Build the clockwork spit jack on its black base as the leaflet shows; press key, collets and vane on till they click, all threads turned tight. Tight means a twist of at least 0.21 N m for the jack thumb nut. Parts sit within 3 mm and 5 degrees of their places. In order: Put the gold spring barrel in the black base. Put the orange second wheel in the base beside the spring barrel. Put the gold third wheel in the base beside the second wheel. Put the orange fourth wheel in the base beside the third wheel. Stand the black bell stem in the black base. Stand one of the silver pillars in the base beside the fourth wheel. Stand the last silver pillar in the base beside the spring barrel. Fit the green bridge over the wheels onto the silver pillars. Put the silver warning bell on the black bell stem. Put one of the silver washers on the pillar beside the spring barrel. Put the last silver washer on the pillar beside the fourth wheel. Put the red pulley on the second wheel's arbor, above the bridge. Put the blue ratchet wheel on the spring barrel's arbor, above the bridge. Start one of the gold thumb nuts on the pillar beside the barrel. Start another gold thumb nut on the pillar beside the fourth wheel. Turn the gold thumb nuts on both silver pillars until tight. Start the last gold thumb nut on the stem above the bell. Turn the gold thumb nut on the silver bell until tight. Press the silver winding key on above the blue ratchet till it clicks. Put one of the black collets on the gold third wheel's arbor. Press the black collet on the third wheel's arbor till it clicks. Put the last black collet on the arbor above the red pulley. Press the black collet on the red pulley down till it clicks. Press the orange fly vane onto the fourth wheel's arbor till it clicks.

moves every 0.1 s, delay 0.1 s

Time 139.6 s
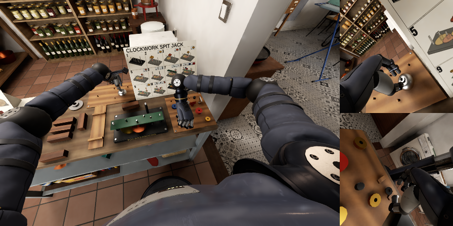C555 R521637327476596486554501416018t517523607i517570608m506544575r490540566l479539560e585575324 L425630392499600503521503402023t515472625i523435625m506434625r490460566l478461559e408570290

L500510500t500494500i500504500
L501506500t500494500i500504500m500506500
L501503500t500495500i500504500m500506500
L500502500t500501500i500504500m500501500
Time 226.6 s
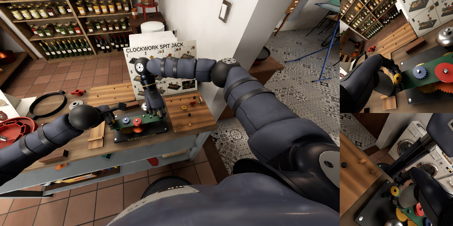C555 R492620334500600499540499408022t516528624i524565625m506565625r490540565l479539558e551562332 L435621321500600500541500409025t515474624i523434625m506434625r490460566l478461560e380586252

Rr500500497l501501497 L500500500t501488497i499504499m500505498r500500497
R501500500500514500500e509498501 L500500500500513500500t501486496i499505499m500506498r500500497l501499497
R500500500500537500500r500500497 L500500500500533500500t501485495i499506498m500507497
R500500500501552500500r500500497l500500498 L500500500500546500500r500500497
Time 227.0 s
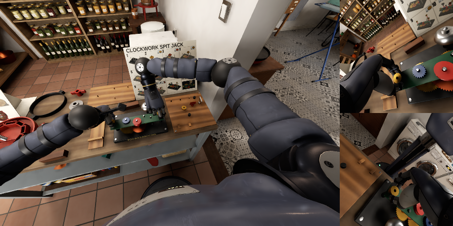C555 R492621334500600499532499405022t515528624i524565625m506565625r490540561l479540555e552562332 L436621321500600500534500406022t515472624i523435625m506435625r490460562l479461556e378585251

R500500500500555500500e549504496 L500500500500551500500r500500497l500500498
R500500500500553500500 L500500500501549500500l500500498e487476483
R500500500500550500500r500501498l500501499 L500500500501545499500r500499498l500500498
R500500500500548501500 L500499501500543499500
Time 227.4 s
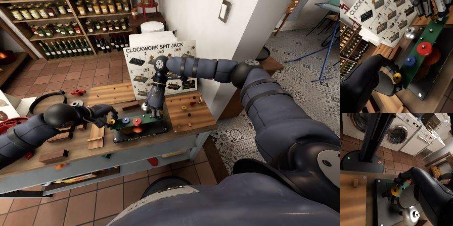C555 R492621334501600500456501410022t514528624i524565625m506565625r490540558l479540553e571563331 L435621321499600500465499406021t515472624i523436625m506435624r491460559l479460553e371575241

R500500500500547501500e539494489 L500499501500543500500
R500500500500546501500r499501499l500501499e533486490 L500500501501542500500t500485496m500506498r499499499l500499499
R500500501500543500500e526481492 L500500500500539499500
R500500501500539500500 L501499500500536499500
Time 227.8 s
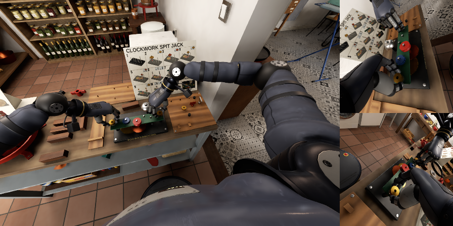C555 R492621334500600501409501459022t514528624i524564625m506565625r490541557l479541552e587561326 L435621321499600500417500445021t516472624i524435625m506436624r490459558l479460552e371572244

R500500500500537500500t503511497r500502499 L501500500500534500500t499486496i499505499r500499499l500499499
R500500500500536500500e511509494 L501500500500534500500
R500500500500536500500e508528493 L501499500500534501500t499485496i499506499r500499499
R500501500500538500500t503513497i499494498m500495498e501532495 L501500500500534501500i499506498r500499499
